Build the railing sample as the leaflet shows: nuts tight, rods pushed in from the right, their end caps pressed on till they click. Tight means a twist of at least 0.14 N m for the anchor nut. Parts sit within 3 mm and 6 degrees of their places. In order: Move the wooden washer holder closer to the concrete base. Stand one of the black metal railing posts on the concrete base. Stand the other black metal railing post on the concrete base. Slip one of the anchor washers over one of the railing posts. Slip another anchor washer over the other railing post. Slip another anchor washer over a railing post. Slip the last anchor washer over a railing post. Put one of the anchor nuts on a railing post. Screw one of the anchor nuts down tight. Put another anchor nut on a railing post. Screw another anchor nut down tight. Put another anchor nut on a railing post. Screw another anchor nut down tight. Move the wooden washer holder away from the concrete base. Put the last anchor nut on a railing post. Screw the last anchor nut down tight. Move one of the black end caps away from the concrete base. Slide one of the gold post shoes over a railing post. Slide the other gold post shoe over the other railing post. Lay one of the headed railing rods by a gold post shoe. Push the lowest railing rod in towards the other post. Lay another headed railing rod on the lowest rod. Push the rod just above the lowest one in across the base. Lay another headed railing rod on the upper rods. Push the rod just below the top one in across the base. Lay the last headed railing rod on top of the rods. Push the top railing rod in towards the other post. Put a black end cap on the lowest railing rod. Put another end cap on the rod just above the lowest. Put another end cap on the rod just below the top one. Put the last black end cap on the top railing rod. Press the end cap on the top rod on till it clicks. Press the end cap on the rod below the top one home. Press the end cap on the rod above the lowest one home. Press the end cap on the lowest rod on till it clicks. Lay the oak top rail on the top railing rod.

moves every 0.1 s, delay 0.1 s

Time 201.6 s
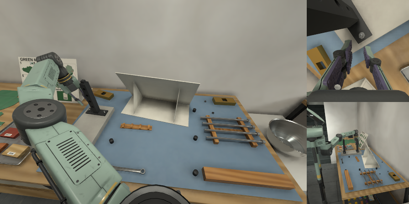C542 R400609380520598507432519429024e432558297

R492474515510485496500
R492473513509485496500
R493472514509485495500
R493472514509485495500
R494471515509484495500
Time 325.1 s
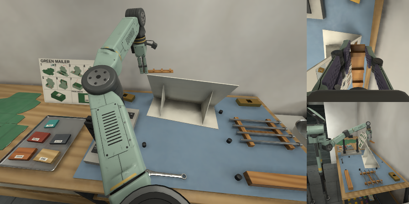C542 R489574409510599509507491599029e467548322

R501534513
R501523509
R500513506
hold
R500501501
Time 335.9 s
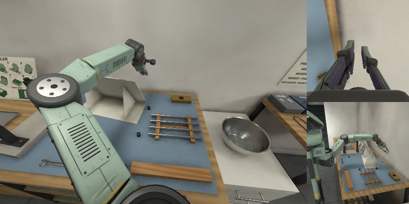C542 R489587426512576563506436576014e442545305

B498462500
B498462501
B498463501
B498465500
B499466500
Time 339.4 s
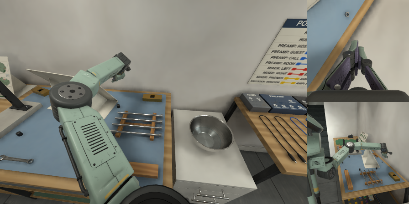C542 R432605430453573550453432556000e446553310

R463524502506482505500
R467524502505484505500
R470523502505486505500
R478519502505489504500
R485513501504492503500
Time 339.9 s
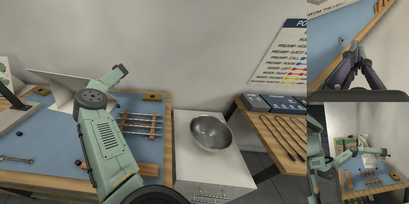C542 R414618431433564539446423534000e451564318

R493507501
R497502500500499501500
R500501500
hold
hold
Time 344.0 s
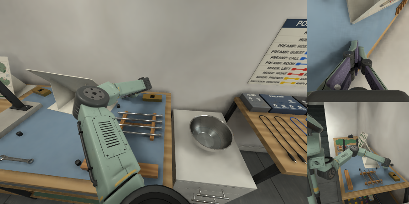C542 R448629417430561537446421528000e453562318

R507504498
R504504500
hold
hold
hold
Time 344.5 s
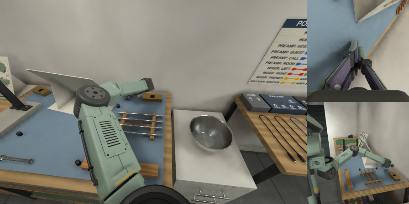C542 R451629416430561537446421528000e454561319

R500502501
R500501501
R499499501
R499497501
R499493501
R499489500
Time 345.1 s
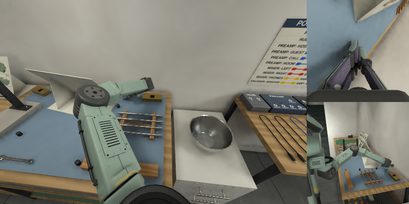C542 R451629416430561537446421528000e453561318

R499487500
R500486500
R500488500
R500492500
R500497500
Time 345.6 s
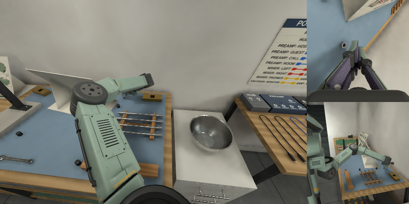C542 R451623416430561537446421528000e453557317

hold
hold
R500499500498500496500
R499498500495500491500
R498498499493500487500
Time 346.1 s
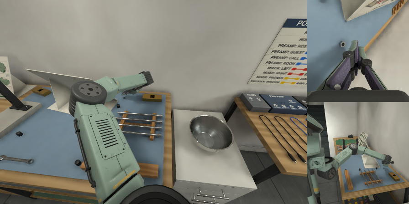C542 R451621416433565535442424530000e453556317

R498498498491500484524
R497498498491501483500
R498498498491501483500
R498497498491500483500
R498497499491500483500
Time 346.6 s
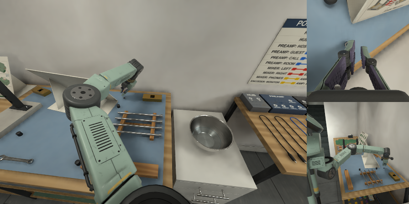C542 R450620415456587523423451541016e449558315

R498498498491500483500
R497498498492501484500
R497499498492501484500
R498499498492500484500
R498499498492500487500
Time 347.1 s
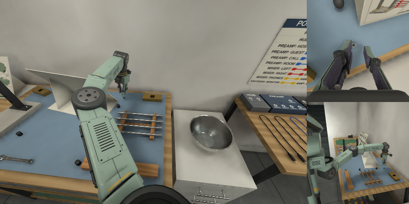C542 R448619414486599508413484547024e452563318

R498500498494500490500
R499500499497500494500
R499500500499500498500
hold
R500500500500500500500
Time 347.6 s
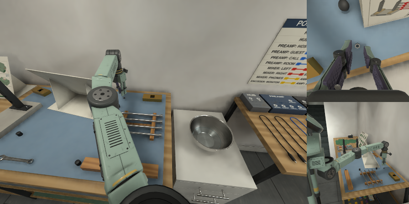C542 R448618413500600500412500548024e461566324

hold
hold
R500505501
R501511502
R502518503500499500500
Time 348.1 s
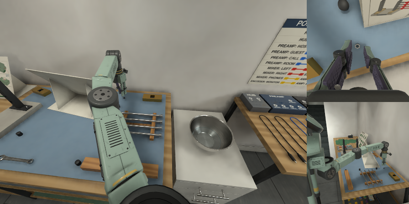C542 R448620413500600500412500548024e461566324

R502521504
R502519504500499500500
R502514503
R501509502
R501507501
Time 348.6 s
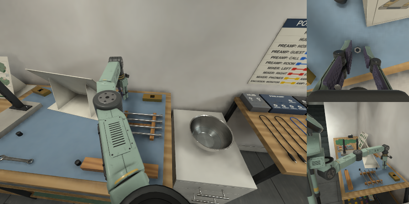C542 R449629415500600500412500547024e463571326

hold
hold
R499500500500500500490
R499500500500500500476
R500500500
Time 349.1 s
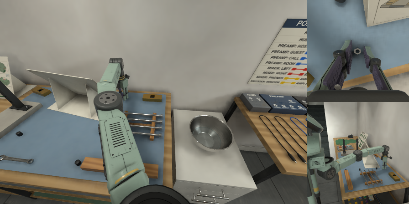C542 R449630415500600500412500547024e463572326

hold
hold
hold
hold
hold
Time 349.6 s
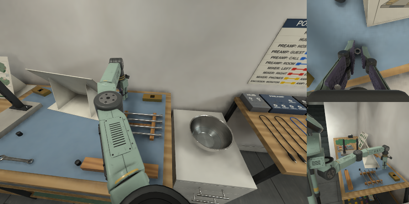C542 R449630415500600500412500547011e463572326

hold
hold
R501492500
R503484498
R511478490
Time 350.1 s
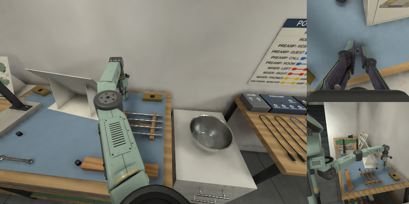C542 R449628415500600500412500547011e463572326

R519475481
R523471473
R524469468
R522467464
R518466462
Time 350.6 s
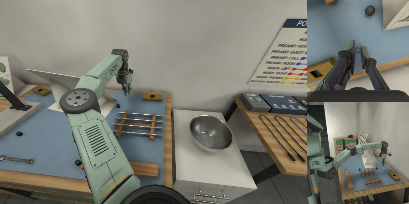C542 R459615404499600501412499547011e448562314

R511466462
R506465461
R500466460
R494467459
R487469459
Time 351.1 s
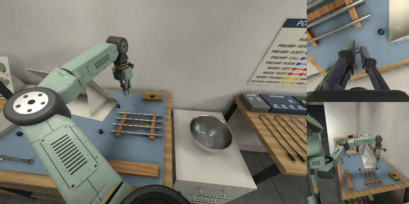C542 R464596383499600501412499547011e436550298

R481472461
R474477463
R469482466
R469488473
R473494481
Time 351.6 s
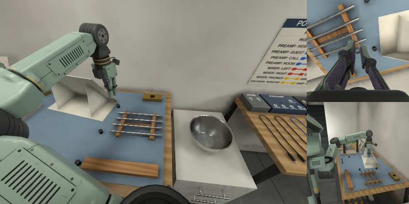C542 R451582361500600501412499547011e427543278

R480498487
R487499492
R493499496
hold
hold
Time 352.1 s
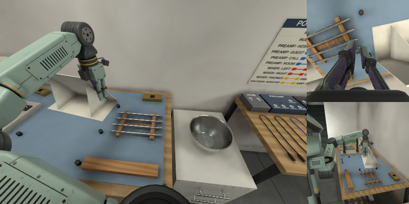C542 R443580355500600500412500547010e424544270

hold
B500501500
B500504500
B499509500
B499513500
B499517500
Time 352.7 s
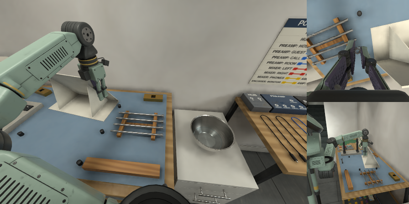C542 R443580355500600500412500547010e424543270

B499520500
B499524500
B498526500
B498530500
B498533499
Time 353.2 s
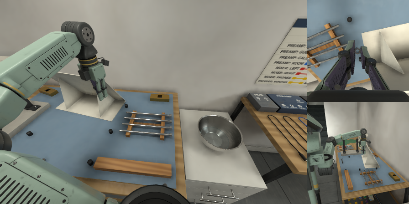C542 R443580355500600500412500547010e425543270

B498535499
B498537500
B497540500
B497542500
B497542500
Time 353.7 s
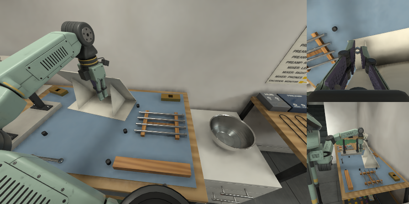C542 R443580355500600500412500547010e426543270

B498543500
B498544500
B497544500
B497544500
B497543499
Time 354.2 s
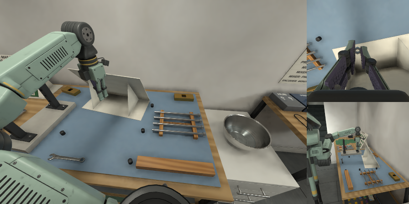C542 R443580355500600500412500547010e426544270

B497542499
B498541500
B498539500
B498538500
B498536500
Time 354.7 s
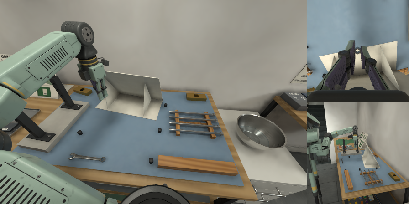C542 R443580355500600500412500547010e426543270

B498533500
B498530500
B498527500
B498524500
B498521500
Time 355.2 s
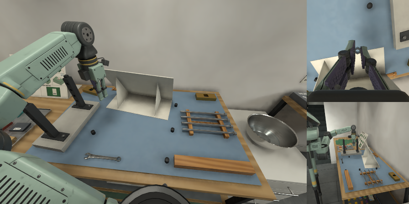C542 R443580356500600500412500547010e424544270

B499517500
B500514500
B500509500
B499505500
hold
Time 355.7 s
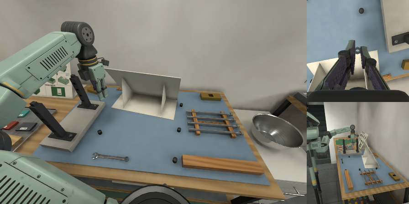C542 R443580355500600500412500547010e424544270

hold
hold
hold
hold
R500499503500495500500
R500499507500489500500
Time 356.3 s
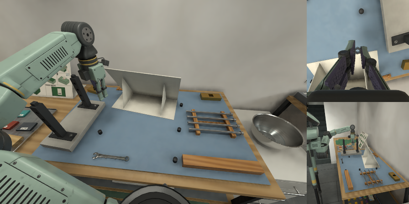C542 R443580356500600500412500547010e424544270

R500499510500485499500
R497499512500483499500
R493500512500482500500
R489500511500481500500
R486501509500482500500
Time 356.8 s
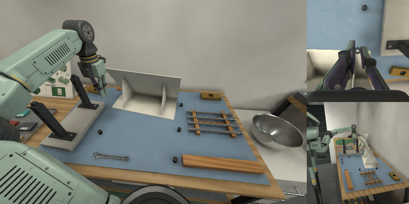C542 R442580360501600500403501524010e426542275

R485502508500481500500
R485504507500481500500
R485504505500482499500
R484504504500482499500
R484504504500481500500
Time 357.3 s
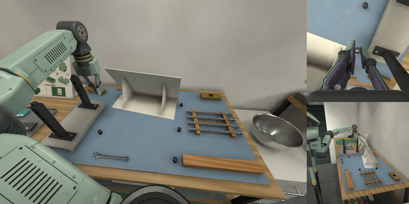C542 R433581365502600500401502485010e427542277

R484505503499482500500
R484505502499482500500
R484505501500482500500
R484505500500482500500
R484506499499481500500
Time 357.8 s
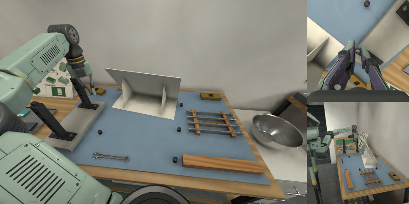C542 R424584366503600500413503451010e427542279

R484506499499481500500
R484506499499481500500
R485506499499482499500
R485506498499482499500
R485506498499482500500
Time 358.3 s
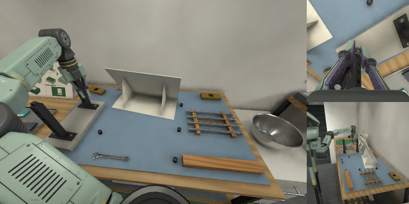C542 R416587366505600499436502424010e427544279

R484506497499481500500
R484507497499481500500
R485507496499482500500
R486507496499482500500
R485507496499481500500
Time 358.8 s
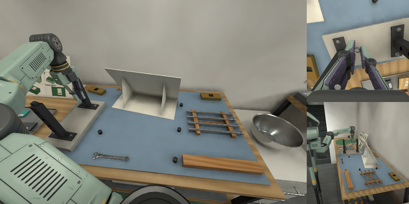C542 R407591364506600499466501406010e426545279

R485507496499481500500
R485507495499481500500
R486507495499482500500
R486507494499482500500
R486508494498482500500
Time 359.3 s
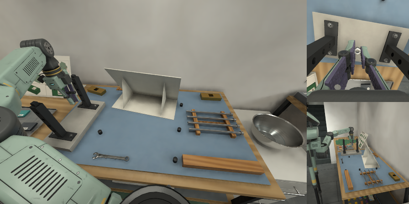C542 R399595362507600499502499400010e425547278

R486507494498482499500
R486507494499481499500
R486508493499481500500
R487508492498481500500
R488508492498482500500
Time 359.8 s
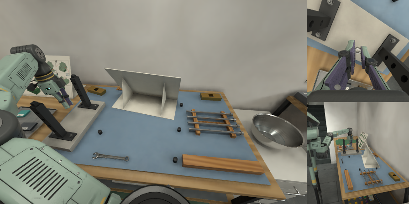C542 R391599358508600499536496407010e424549278

R488508492498482500500
R487508491498481500500
R488508491498482500500
R489509491498482500500
R490509490499482500500
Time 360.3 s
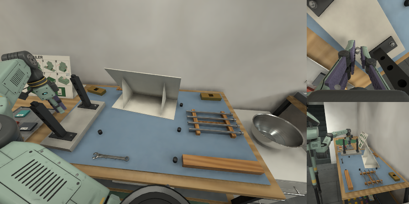C542 R385603354509600498564493424010e423551276

R490509489499481500500
R491508488498481499500
R492509489498482499500
R493509488498482500500
R494509487498482500500
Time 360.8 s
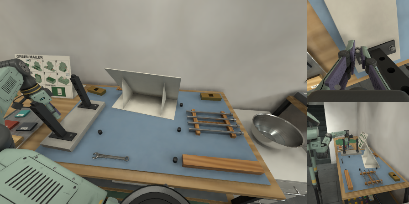C542 R379608348511599498588490454010e421552272

R496508486498482500500
R498508486497482499500
R499508486497482499500
R500507488498484500500
R500505491499488500500
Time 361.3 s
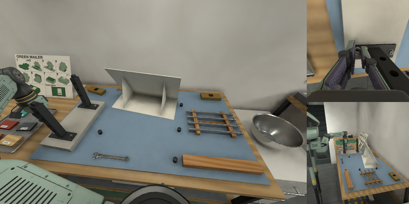C542 R377613340512599498599488488010e419552266

R500503494499493500500
hold
hold
hold
R499504496
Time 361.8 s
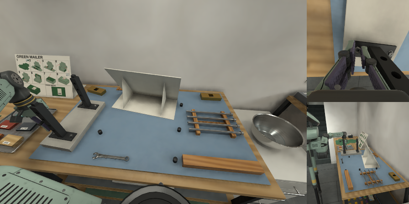C542 R377615338512599498599488499010e419551263

R498507493
R497508492
R498508493
R499508496
R500506499500499500500
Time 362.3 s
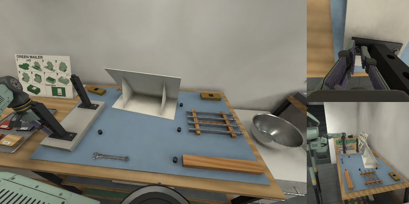C542 R376618334512599498599488499010e418552260

R500504500
R500502500
hold
hold
R500501500500500500510
R500501500500500500507
